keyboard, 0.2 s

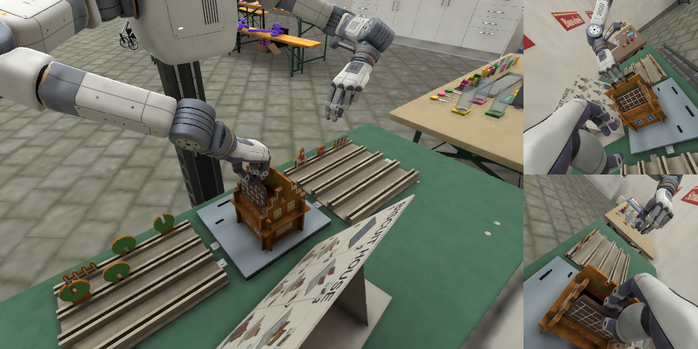R -38 413 498, 7 100 2, 81 -7 58, 2, tips 15 38 124, 24 55 126, 6 55 125, -10 42 56, -22 42 51. L 190 344 680, -14 98 -17, 61 22 76, 31, tips 15 -24 124, 24 -70 125, 6 -70 126, -10 -40 66, -21 -39 59. Base. Camera 618, -2 63 78, 100 4 0

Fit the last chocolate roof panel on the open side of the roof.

R> f14 x2
